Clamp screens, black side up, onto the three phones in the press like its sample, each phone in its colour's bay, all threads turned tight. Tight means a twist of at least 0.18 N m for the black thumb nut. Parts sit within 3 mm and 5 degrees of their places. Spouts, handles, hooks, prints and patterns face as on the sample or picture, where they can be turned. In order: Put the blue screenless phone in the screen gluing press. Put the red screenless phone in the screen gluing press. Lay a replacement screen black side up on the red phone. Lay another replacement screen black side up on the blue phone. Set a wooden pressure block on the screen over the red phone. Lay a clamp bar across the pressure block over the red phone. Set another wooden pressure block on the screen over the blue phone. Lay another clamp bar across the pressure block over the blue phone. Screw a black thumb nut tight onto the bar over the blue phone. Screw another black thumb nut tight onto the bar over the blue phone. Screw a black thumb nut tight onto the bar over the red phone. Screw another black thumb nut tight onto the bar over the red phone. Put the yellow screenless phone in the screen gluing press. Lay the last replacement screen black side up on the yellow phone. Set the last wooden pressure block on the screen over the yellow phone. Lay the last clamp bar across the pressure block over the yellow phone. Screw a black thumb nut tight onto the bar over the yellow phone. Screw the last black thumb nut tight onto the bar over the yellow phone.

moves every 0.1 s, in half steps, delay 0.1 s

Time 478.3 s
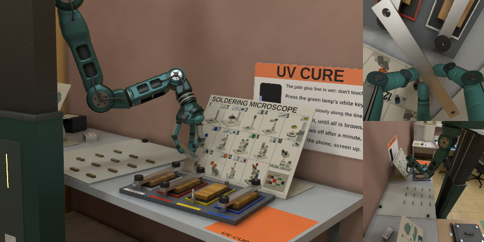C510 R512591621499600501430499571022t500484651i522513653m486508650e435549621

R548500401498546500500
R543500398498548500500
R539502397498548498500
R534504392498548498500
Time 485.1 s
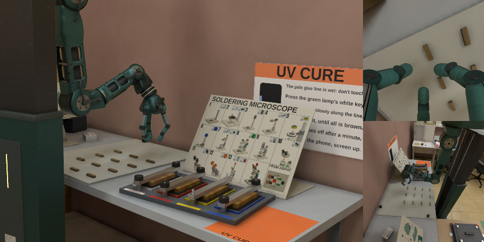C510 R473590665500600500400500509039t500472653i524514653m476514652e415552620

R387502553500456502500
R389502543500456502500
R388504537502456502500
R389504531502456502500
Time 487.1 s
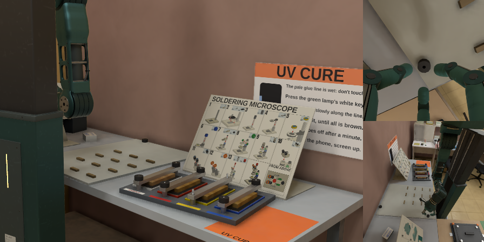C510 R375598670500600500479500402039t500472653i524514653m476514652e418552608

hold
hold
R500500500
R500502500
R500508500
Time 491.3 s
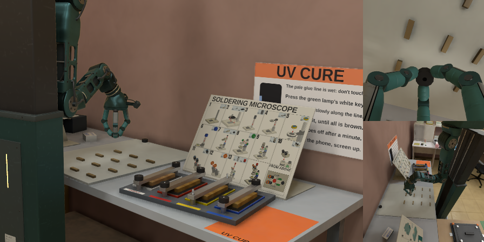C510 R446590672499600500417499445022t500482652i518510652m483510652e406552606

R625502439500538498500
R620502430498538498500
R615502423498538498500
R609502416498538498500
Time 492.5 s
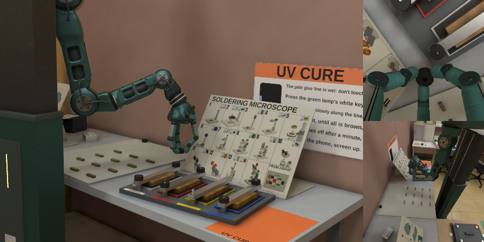C510 R505591620499600501402499521022t500482652i518510652m483510652e425551617

R544504368498536500500
R532504366498536500500
R527506363498536500500t500509496i487494495
R516508365498534500500i487494495
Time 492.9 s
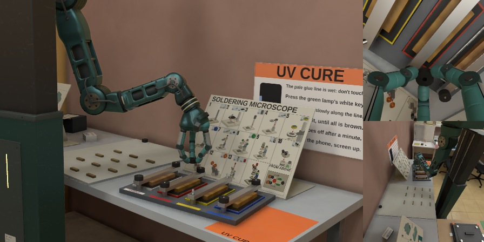C510 R514592593499600501411499547022t500482652i518510652m483510652e435549611

R508506365498532500500i487494495
R498506374498532500500i487494494
R492506387498530500500i487494494m510495496
R490506409498526500500i487494494m510495496
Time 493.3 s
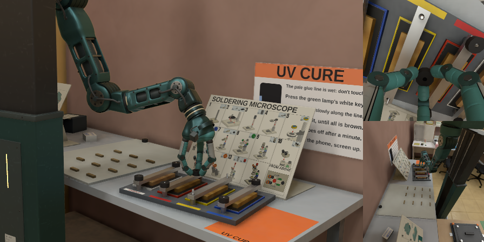C510 R516593566499600501425499566022t500482652i518510653m483510652e442545602

R489506427498520500500i487494494m510495496
R491506450498514500500i487494494m511495495
R494504466498510500500i486494494m511495495
R497502483i486494494m511495495
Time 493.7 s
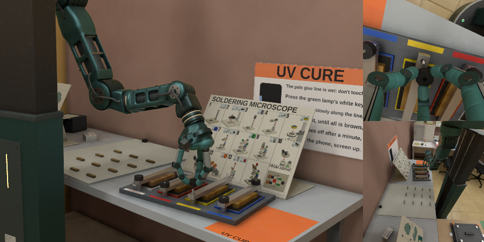C510 R513595549500600501437499577022t500482652i518510653m483510652e446542595

Ri486494494m511495495
Ri486494494m511495495
Rt500508496i486494494m511495495
R500500502i486494494m511495495
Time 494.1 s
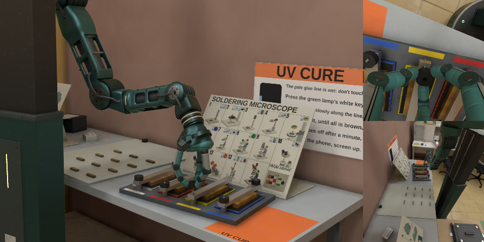C510 R513595547500600500438500578022t500482652i518510653m483510652e446542594

R500504502i486494494m511495495
R500508502i486494494m511495495
R500512502i486494494m511495495
R500512500i486494493m511495495
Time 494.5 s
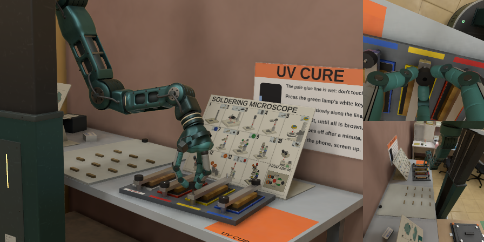C510 R513596548500600500438500578022t500482652i518510653m483510652e446542595

R500512500i486495493m511495495
R500510500i486495493m511495495
R500510500i486495494m511495495
R500510500i486495494m511495495
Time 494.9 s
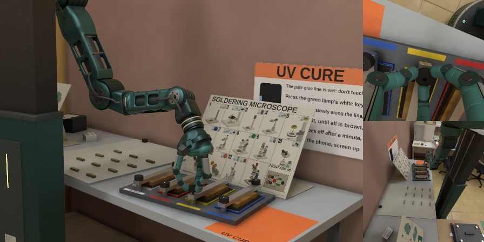C510 R513598548500600500438500578022t500482652i518510653m483510652e446542595

R500508500i486495494m511495495
Ri486495494m511495495
Ri486495494m511495495
Ri486495494m511495495
Rt500507497i488496495m509496496
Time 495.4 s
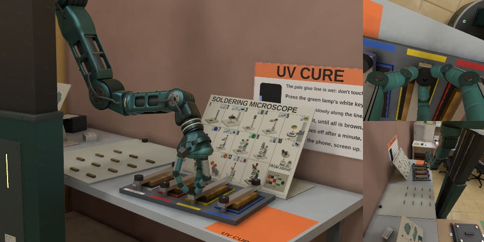C510 R513600547500600500438500578022t500482652i518510653m483510652e446542595

R500500502t500503499i495498498m504498498
R499500506t500499500i501500500m499500500
R501502508t500499500
R500502510t500499500i501501500m498501500
R498502512t500499499i501501499m497502500
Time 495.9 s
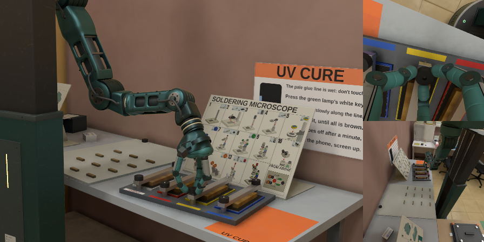C510 R513600548500600500438500578026t500479653i520512653m482510652e445543595

R498500514t500496499i503502499m495503500
R499500518t500491499i507504499m493504500
R496500524t500492499i506503500
R482500507t500493499
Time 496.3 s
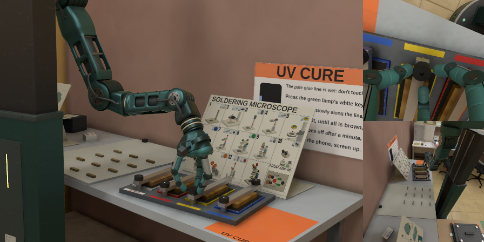C510 R513600551500600500438500578039t500472652i524514652m477513652e444543596

R466500486m498501501
R453500488
R449502511t500503499
R469502539t500505500
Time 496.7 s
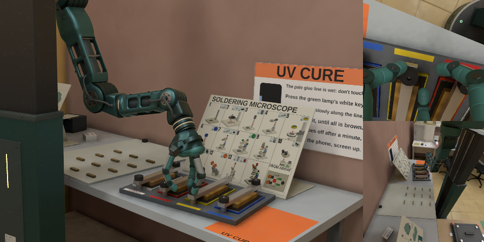C510 R506599550500600500438500578049t500463652i526515652m474515653e440545598

R494502554t500508500
R530500548t500509499
R560500529t500507499
R559500490
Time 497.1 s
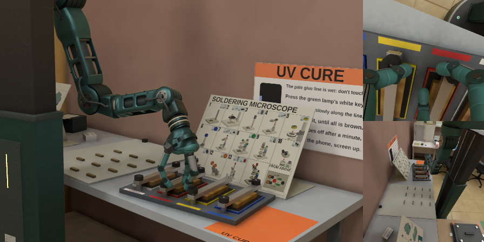C510 R507599559500600500438500579041t500474651i526515652m474515653e438547601

R538502460t500498501
R501500447t500496502
R468498454t500494502
R445500478t500496501
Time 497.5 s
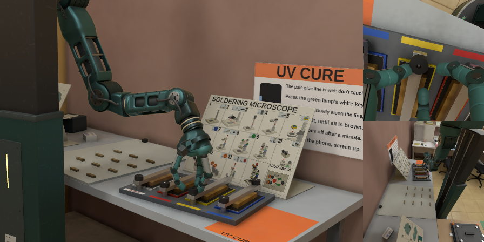C510 R512600552500600500437500578044t500469653i526515652m474515653e443544598

R443500512
R466502541t500505499
R496502556t500507499
R530502548t500507499
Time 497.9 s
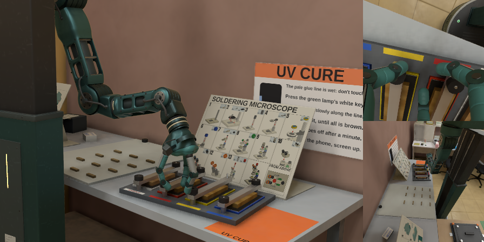C510 R502600554499600499439500579045t500468653i526515652m474515653e435548601

R558500529t500504499
R555500489
R536500460t500497500
R501500449t500496501
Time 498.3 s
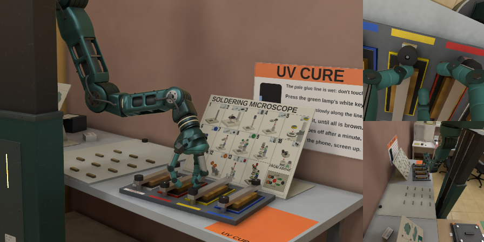C510 R512600557499600500438499578040t500475651i526515652m474515653e441546600

R468500454t500494502
R445500480t500497501
R441500512
R466500541t500504499
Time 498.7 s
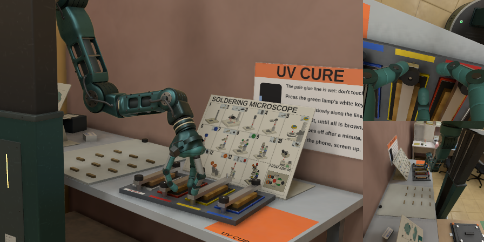C510 R505599550500600500438500578048t500464654i526515652m474515653e438546599

R494502556t500507498
R530502548t500507498
R559502531t500505499
R556500492
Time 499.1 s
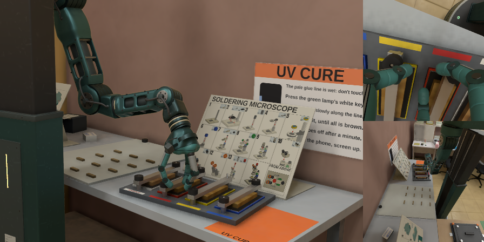C510 R506599558500600500438500579041t500474651i526515652m474515653e436547602

R535500462t500497501
R501500449t500496501
R468500454t500495501
R445500480t500497501
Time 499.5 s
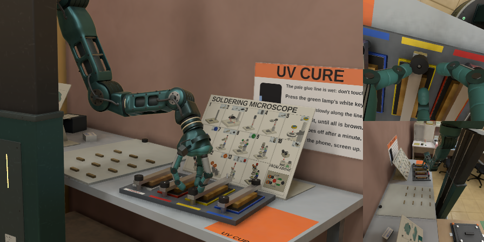C510 R512600552500600500437500578044t500469653i526515652m474515653e443544598

R441500512
R466500541t500503499
R494502556t500506498
R528502550t500507498
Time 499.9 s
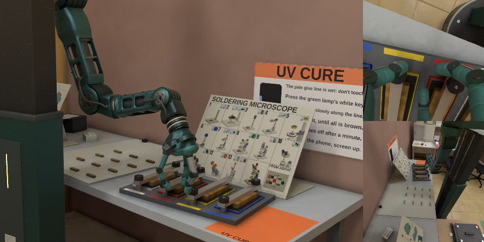C510 R503599553499600499438500579047t500465653i526515652m474515653e436547600

R559500533t500505499
R556500494
R535502462
R501500449t500496501
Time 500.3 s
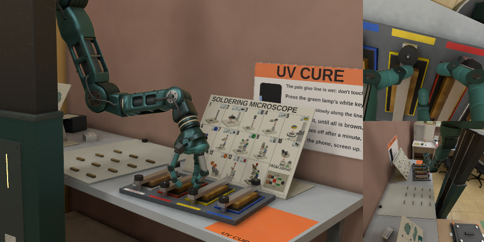C510 R513600556499600500438500578041t500474651i526515652m474515653e443545599

R472498452t500495502
R478500465t500497501
R507502483
R523500494
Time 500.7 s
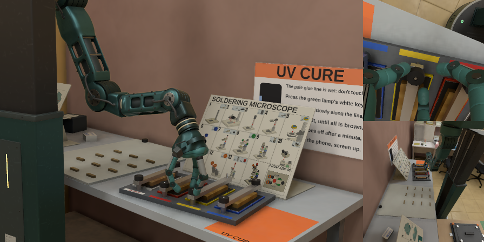C510 R511599548500600500438500578045t500469653i526515652m474515653e444543595

hold
Rt500501499
hold
R498498500t500501500
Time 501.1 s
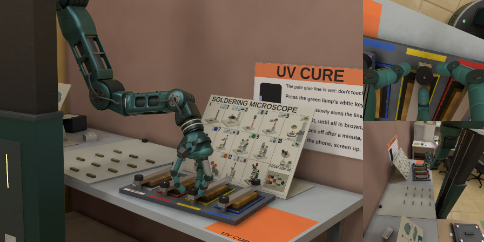C510 R513600548499600500438499578044t500469652i526515652m474515653e445543595

hold
R497500504
R490500510
R477500514
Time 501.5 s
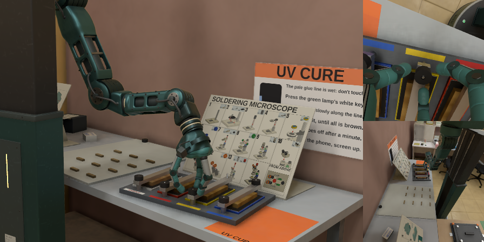C510 R512600548500600500438500578044t500470653i526515652m474515653e445543595

R459498511
R451500513
R458502531
R479502549t500507498
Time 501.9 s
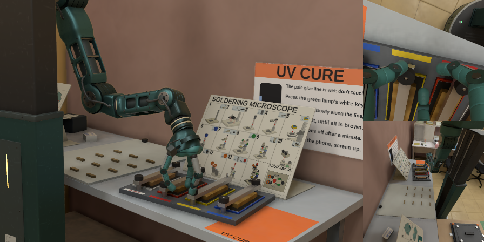C510 R504599551500600499438500578048t500464654i526515652m474515653e437547600

R515502553t500508498
R544500540t500506498
R558500506t500502499
R545502476t500499500
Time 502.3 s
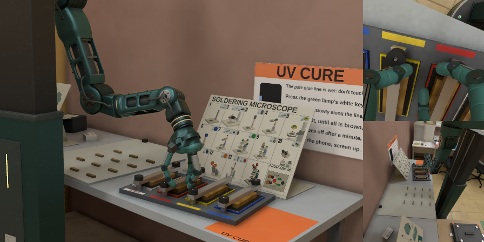C510 R508599559500600500438500578042t500472652i526515652m474515653e437547602

R519500453t500498501
R497500449t500499501i497498500m502499499
R494498454t500500501i496498499m505497498
R499500471t500507498i492495497m509495497
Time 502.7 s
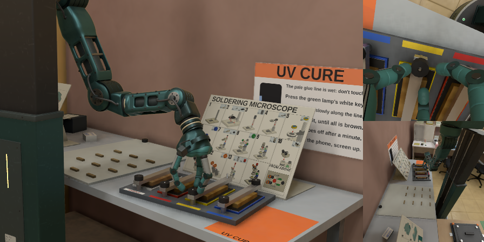C510 R512600550499600500437499578040t500471652i524514652m476514652e444543596

Rt500509497i490494496m512493496
Rt500499500i501501501m498501501
Rt500496502
Rt500495502m492504503
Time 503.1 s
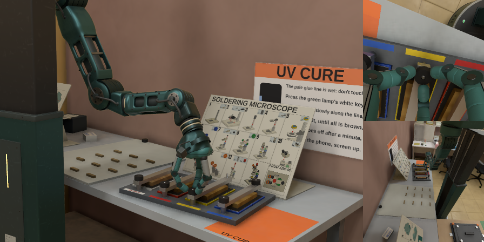C510 R513600548500600500438500578029t500476651i519511651m481511651e445543595

R500502500t500503501i498499501m501499501
R500504500500504498500t500510500i492495500m508496500
R502504500500506500500t500504499i495497498m506497498
R500502500500506500500t500501500i499500500m501500500
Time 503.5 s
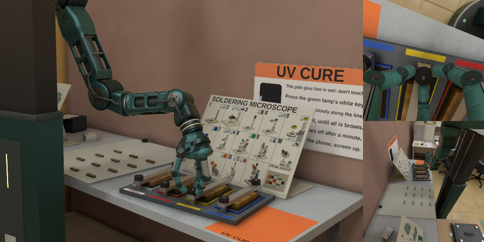C510 R513600548500600500439500579027t500479653i519511652m481511652e445543595

R500500502500522500500t500502499i498499499m502499499
R500500502500562500500t500512496i487492494m513493494
R502500502500596500500t500519491i478487488m521488488
R502500500500610500500t500516493i483490491m516491491
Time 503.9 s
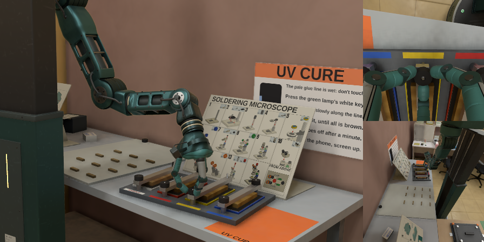C510 R513600548500600500464500593023t500480652i517510652m484509651e447542595

R502500500500612500500t500518492i481489489m518490490
R500500500500614500500t500519491i478487487m520488488
R500498502500608502500t500521489i475486485m523487486
R500498502500596502500t500523487i473484482m525485483
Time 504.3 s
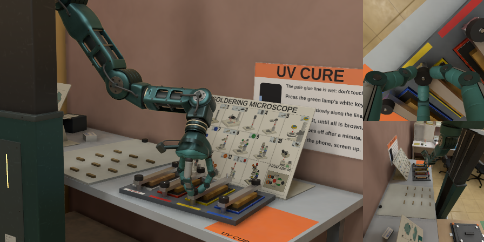C510 R513601548501600500542500591022t500481652i517510651m484509651e459534592

R502500500502586500500
R500498500502564500500t500512495i486492493m514492493
Rt500499500i499500500m500500501
R500498502500504500500i501500500m499500500
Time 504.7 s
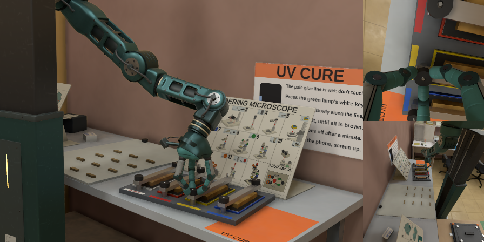C510 R513600548500600500582500557022t500480652i517510652m484509651e471520585

R500500502500494500500t500498500i501501500m499501500
R500500502500494500500i501501499m498501499
R500500500500494500500t500498500i502501500
R500500500500474500500t500498500m498501500
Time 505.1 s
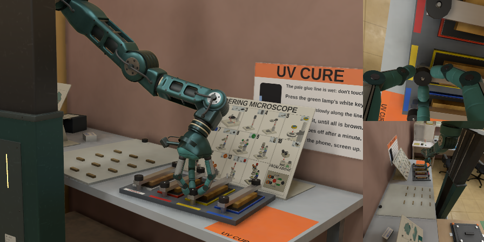C510 R513600548500600500581500559027t500477652i518511652m481511651e472519585

R502500500500440500500m499501500
R500500502500416500500t500498500i502501501m498501501
R498500502500408500500
R498500500500406500500i502501500m498501501
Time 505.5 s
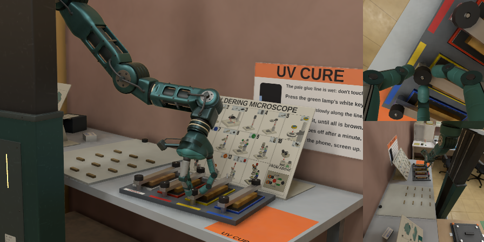C510 R513600548500600500548500588031t500475652i520512652m480512652e464529590

R498500500500406498500
R498500500500408498500i501501500
R498500500498408500500
R500500500498406500500t500505500i497498500m504498500
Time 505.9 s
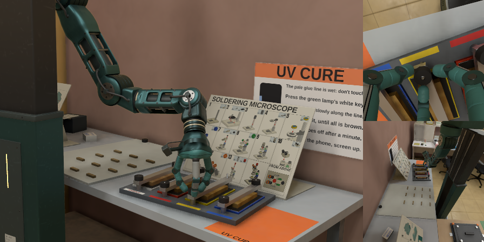C510 R513600548500600501483499599034t500475652i522512652m479512652e452539595

R498500500500406500500i496498500
R498500498500428500500t500505500m504498500
Rt500501500i496498500m504498500
R500500500500514500500t500501500i499500500m501500500
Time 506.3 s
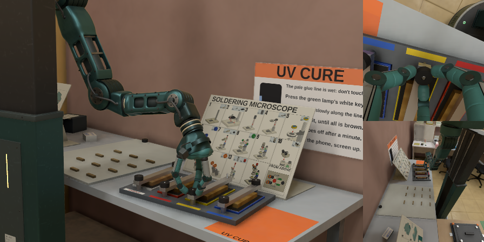C510 R513600548500600500433500574026t500479653i519511652m482510652e445543595

R500502502500558500500t500507497i491495496m509495496
R500502502500586500500t500514494i484491491m516491491
R500500500500596500500t500517492i480488488m520489488
R500500500500598500500t500518491i479488487m520488488
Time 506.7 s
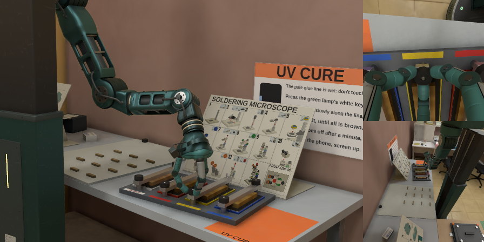C510 R513601548500600500469500595022t500480652i517510652m484509652e448541595

R500498500500598500500t500520490i477487486m522487486
R500498502500596500500t500521489i476486484m524486484
R500498502500596500500i475486484
R500498502500594502500t500522487i474485482m526485482
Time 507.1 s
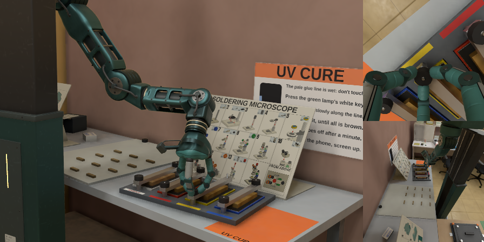C510 R513601548501600500545500589022t500481652i517510651m484509651e461532591

R502498502500588500500t500522488
R500498502500576500500
R498498502502546500500i474485483m525486483
R497498504502518500500
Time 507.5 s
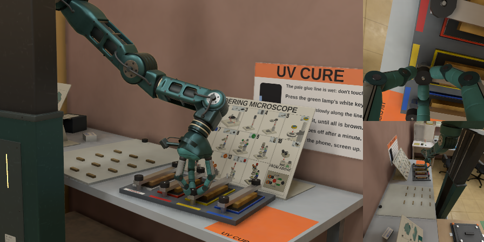C510 R513601548500600499581500558021t500480652i516509651m485509651e470521586

R500498502
hold
hold
Rt500517492i482489489m518489489
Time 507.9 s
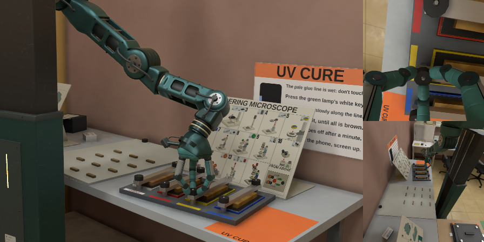C510 R513601548500600500583500556021t500480652i516509651m485509651e473517585

Rt500505498i494497498m506497498
Rt500499500i501500500m499500500
Rt500499500
Rt500498499i501501499m499501499
Rt500498499i502501499m499501499
Rt500498500i503502500m498501500
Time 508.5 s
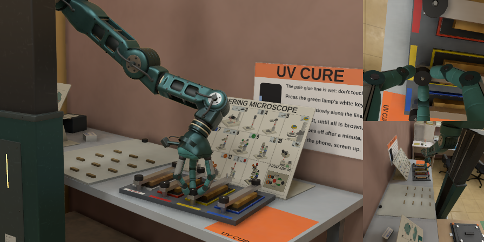C510 R513600548500600500583500555027t500477652i518511651m482511651e473518585

Ri502501500
Rm498501500
Rt500499500i501501501m498501500
Ri502501501m498501501
Rt500499500m498501501
hold
R500500500500494500500
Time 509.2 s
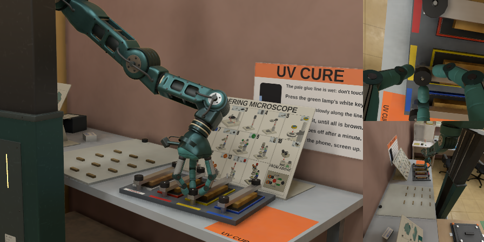C510 R513600548500600500583500555033t500475652i521512652m479512652e473518585

R500500500500466500500
R498500502500436500500
R498500502500416500500
R498500502500408500500m501500500
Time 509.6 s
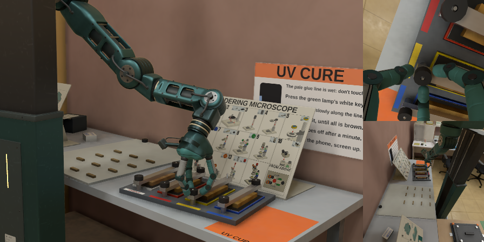C510 R513600548500600501556499583034t500475652i521512652m478512652e464529590

R498500500498404500500t500504500i497498500m504498500
R498500500498404500500
R500500498500432500500t500504500m504498500
R500500500500472500500t500504500i497498500m504498500
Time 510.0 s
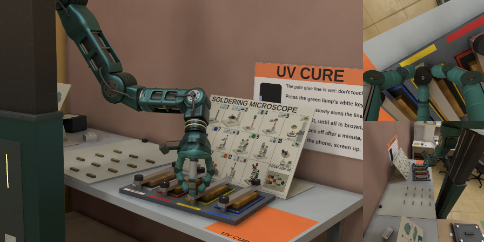C510 R513600548500600500501500600028t500478652i519511652m481511652e455537594

R500500500500520498500t500499500i497498500m504498500
R500500502500560500500t500499500m501500500
R500500500500580500500t500507497i493496497m508495496
R500500500500586500500t500517493i483490490m518489489
